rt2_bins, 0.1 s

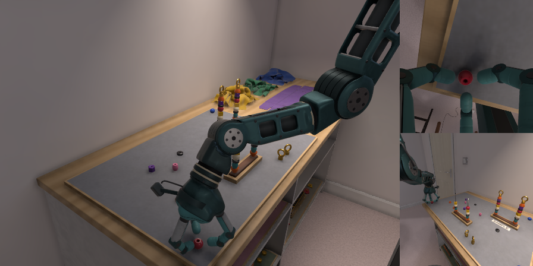R 310 370 27, 0 -1 -100, -18 -98 1, 35, tips 0 -26 136, 22 13 136, -22 13 137. Base. Camera 52 737 510, 52 -73 -44, -81 -59 2

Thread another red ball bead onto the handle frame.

0 128 128 125 128 128 128 195 128 128 128 128 128 128 128 128 128 128 128 128
